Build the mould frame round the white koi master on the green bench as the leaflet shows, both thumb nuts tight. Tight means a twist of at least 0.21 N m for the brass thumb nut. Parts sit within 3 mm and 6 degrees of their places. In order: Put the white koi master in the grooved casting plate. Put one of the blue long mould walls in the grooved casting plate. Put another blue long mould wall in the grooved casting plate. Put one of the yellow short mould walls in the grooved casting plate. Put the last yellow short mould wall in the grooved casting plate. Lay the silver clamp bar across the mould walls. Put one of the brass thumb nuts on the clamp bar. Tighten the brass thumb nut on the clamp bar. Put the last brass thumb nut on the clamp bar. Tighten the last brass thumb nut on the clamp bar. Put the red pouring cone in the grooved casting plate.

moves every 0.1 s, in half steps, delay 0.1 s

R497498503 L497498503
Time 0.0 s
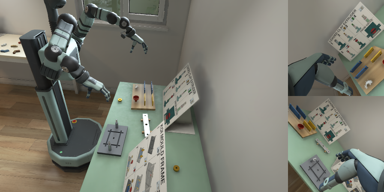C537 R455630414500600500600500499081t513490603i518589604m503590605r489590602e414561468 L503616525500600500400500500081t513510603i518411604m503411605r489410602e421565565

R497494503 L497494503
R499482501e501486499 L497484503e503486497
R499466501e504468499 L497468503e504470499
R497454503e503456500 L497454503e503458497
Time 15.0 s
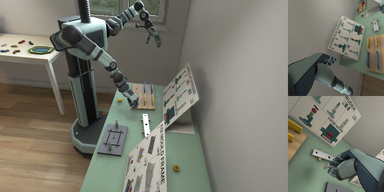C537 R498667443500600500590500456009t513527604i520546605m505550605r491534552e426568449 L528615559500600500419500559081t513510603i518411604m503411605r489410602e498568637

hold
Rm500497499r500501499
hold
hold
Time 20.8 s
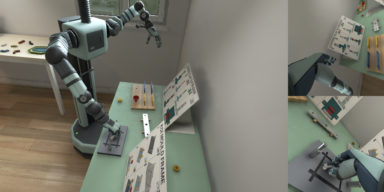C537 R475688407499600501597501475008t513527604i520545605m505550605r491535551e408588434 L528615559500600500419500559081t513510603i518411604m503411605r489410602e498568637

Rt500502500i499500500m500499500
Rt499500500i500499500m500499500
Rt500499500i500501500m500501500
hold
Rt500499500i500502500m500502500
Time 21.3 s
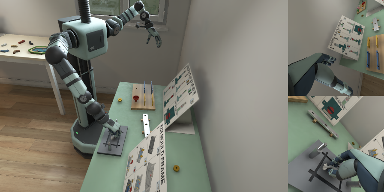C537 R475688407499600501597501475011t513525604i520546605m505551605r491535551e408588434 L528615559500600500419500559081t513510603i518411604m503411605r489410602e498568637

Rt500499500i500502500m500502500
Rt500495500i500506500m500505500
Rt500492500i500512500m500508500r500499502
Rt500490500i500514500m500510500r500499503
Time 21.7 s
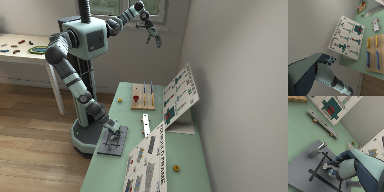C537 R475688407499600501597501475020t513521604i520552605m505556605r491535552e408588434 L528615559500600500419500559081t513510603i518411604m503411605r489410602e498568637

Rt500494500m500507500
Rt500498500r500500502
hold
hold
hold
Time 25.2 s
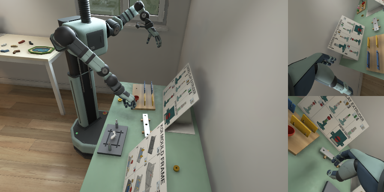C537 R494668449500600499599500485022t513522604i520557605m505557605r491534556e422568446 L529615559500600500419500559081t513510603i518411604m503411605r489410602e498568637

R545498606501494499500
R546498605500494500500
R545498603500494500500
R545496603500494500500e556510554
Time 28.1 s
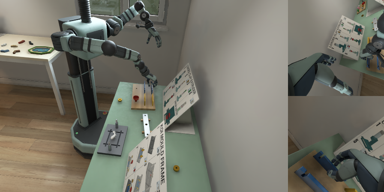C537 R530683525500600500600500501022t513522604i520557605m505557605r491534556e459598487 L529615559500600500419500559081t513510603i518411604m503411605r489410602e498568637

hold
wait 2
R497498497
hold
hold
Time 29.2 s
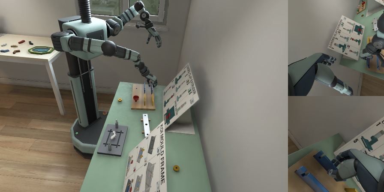C537 R530683525500600500600500501017t513526604i519555605m504555605r491534556e459598487 L529615559500600500419500559081t513510603i518411604m503411605r489410602e498568637

Rt500504500m499498500
Rt500504500i500498500m499498500
Rt501505500i500498500m499497500
Rt501505499i500498500
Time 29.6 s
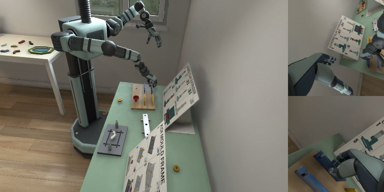C537 R530683525500600500600500501010t513530605i518553605m503553605r491534556e459598487 L529615559500600500419500559081t513510603i518411604m503411605r489410602e498568637

Rt501506499i500498500m500497499
Ri500498500m500497499
Rm500497499
Rt500504499i500498500
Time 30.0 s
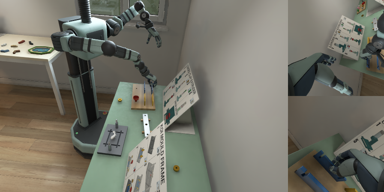C537 R530683525500600500600500501004t514534604i518551605m503550605r491534556e459598487 L529615559500600500419500559081t513510603i518411604m503411605r489410602e498568637

Rt500506498
R497494500t500507498i499498500
R497488500t499507497i499497499
R496482498m501497499
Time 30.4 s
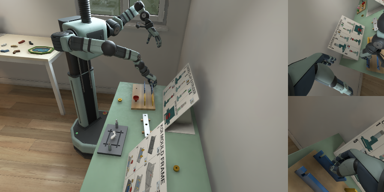C537 R530682525500600500600500501003t513536604i518551606m503551605r491534556e459597487 L529615559500600500419500559081t513510603i518411604m503411605r489410602e498568637

R496478498
R497468500
R497454500
R497436500500502500500
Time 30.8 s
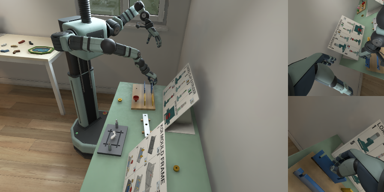C537 R530676525500600500600500501002t513536603i518551606m504551605r491534556e458593486 L529615559500600500419500559081t513510603i518411604m503411605r489410602e498568637

R496422496
R488418476500502500500
R478426450500504500500
R467458421e470472430
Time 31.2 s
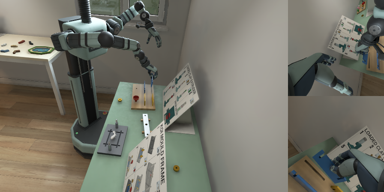C537 R528660520501600500600499499002t513536603i518551606m504551605r491534556e455581480 L529615559500600500419500559081t513510603i518411604m503411605r489410602e498568637

R461492405
R457512398501502501500
R458516397500504500500
R458516400
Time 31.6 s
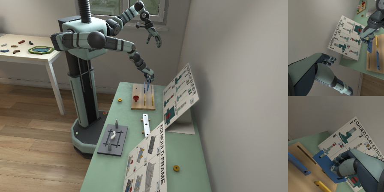C537 R519661500500600500600500497002t513536603i518551606m504551605r491534556e446579463 L529615559500600500419500559081t513510603i518411604m503411605r489410602e498568637

R458516400499502501500e447510429
R458516400500502500500
R457518398500504500500
R457516398
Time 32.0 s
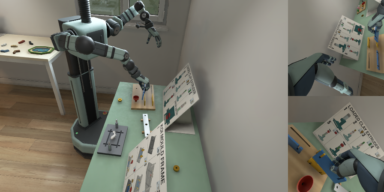C537 R511665479500600500600500495002t513536603i518551606m504551605r491534556e434581449 L529615559500600500419500559081t513510603i518411604m503411605r489410602e498568637

R457516398500502500500
R457516398500502500500
R457516395e439518458
R457516398500502500500e442520464
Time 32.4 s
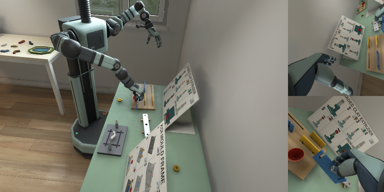C537 R502668458500600500600500494002t513536603i518551606m504551605r491534556e420583440 L529615559500600500419500559081t513510603i518411604m503411605r489410602e498568637

R455518397500504500500e444518470
R457516398500504500500e450518476
R458516400
R458516400500502500500
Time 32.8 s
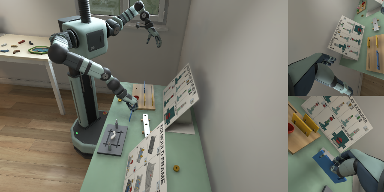C537 R493672437500600501600500492002t513536603i518551606m504551605r491534556e409586434 L529615559500600500419500559081t513510603i518411604m503411605r489410602e498568637

R457516398
R459516401500504500500
R461516405
R465514418
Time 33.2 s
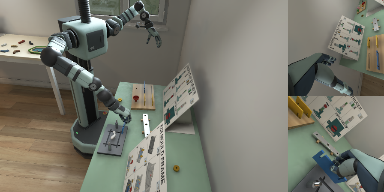C537 R485676416500600501599500490002t513536603i518551606m504551605r491534556e403589432 L528615559500600500419500559081t513510603i518411604m503411605r489410602e498568637

R470510432499502499500
R476508448
R484504463
R491500481
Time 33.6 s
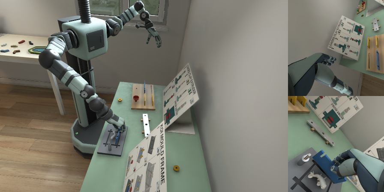C537 R480678404500600501599500489002t513536603i518551606m504551605r491534556e401592431 L528615559500600500419500559081t513510603i518411604m503411605r489410602e498568637

hold
hold
hold
hold
hold
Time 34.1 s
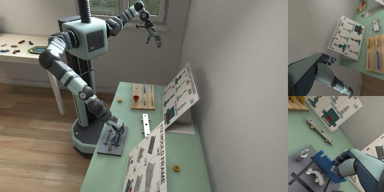C537 R480678403500600501599500489002t513536603i518551606m504551605r491534556e401592431 L528615559500600500419500559081t513510603i518411604m503411605r489410602e498568637

R500498503
R501498504
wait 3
R496500501500500497500
R496500501499498493500
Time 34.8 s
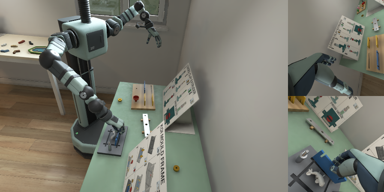C537 R480678404501600501599500489002t513536603i518551606m504551605r491534556e401592431 L528615559500600500419500559081t513510603i518411604m503411605r489410602e498568637

R493502501499496487500
R493502501498494483500
R493506501498494486500
R496508501499496490500
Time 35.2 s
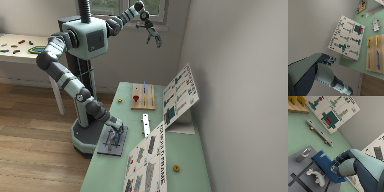C537 R480678404510600500599490492002t513536603i518551606m504551605r491534556e397595430 L528615559500600500419500559081t513510603i518411604m503411605r489410602e498568637

R496508501500498494500
R499502501
hold
hold
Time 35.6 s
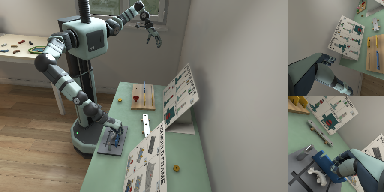C537 R479680404513599500599487494002t513536603i518551606m504551605r491534556e396596430 L529615559500600500419500559081t513510603i518411604m503411605r489410602e498568637

hold
R500500503
R500502503500498497500
R500504503
R499504501
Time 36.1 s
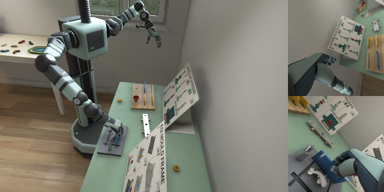C537 R480681404514599500599486494002t513536603i518551606m504551605r491534556e396597430 L528615559500600500419500559081t513510603i518411604m503411605r489410602e498568637

R499502501
R499502501
R499504501
R499504501
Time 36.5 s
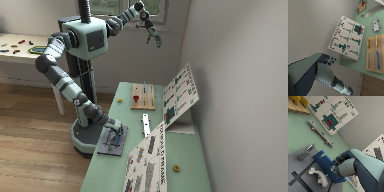C537 R480682404514599500599486494002t513536603i518551606m504551605r491534556e396597430 L528615559500600500419500559081t513510603i518411604m503411605r489410602e498568637

R499506501
R498506504e501510501
Re500510500
R497504503
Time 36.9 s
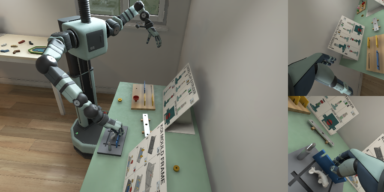C537 R480682404515599500599485494002t512536603i518551606m504551605r491534556e396599430 L528615559500600500419500559081t513510603i518411604m503411605r489410602e498568637

hold
hold
R497504506496500501500
R496504507492500500500
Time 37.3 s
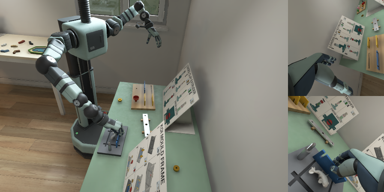C537 R480682404514599499599485494002t512536603i518551606m504551605r491534556e396599430 L528615559500600500419500559081t513510603i518411604m503411605r489410602e498568637

R496506507
R496506504497500500500
R497506503
R497506503
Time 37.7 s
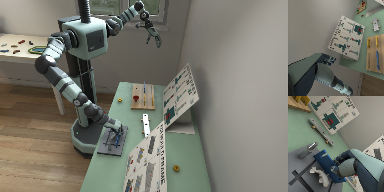C537 R480683404515599496599485495002t512536603i518551606m504551605r491534556e396599430 L528615559500600500419500559081t513510603i518411604m503411605r489410602e498568637

hold
hold
Rt500500501i500497499m500498499
R499502501t500500501i500499500m500499500
Rt500500499i500501500m500501500
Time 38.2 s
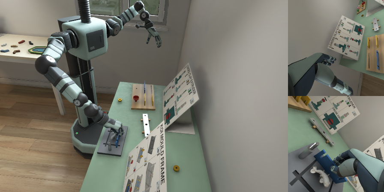C537 R480683404515599496599485495003t512535604i518551605m504550605r491534556e396599430 L528615559500600500419500559081t513510603i518411604m503411605r489410602e498568637

R501500501t500501499
Rt500500499i500502500m500502500
R501496501t500499500
R500490500t500497500i499503500m500503500
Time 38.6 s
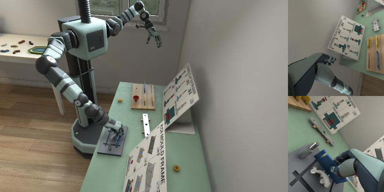C537 R480684404515599496599485495005t512535603i518553606m504552605r491534556e396599430 L529615559500600500419500559081t513510603i518411604m503411605r489410602e498568637

R500480500t500491501i500505500m500506500
R499468501500500503500t501490501i501504500m501504500
R500458503501500507500t501491501i502502500
R501454504505500514500i502500500m501500500
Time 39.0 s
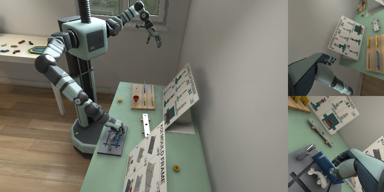C537 R480679404513599496599487495018t512526604i518557606m504557605r491534556e396595430 L528615559500600500419500559081t513510603i518411604m503411605r489410602e498568637

R505458511506498521500
R516468543505498517500
R524478579502498511500t500499500
R528488603m501500500e514480506
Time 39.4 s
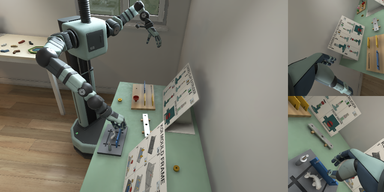C537 R482672410502600500600498495021t512523604i520557606m505557605r491534556e400587432 L529615559500600500419500559081t513510603i518411604m503411605r489410602e498568637

R529490610e518492505
R529494613
R529494613501498499500
R530494611
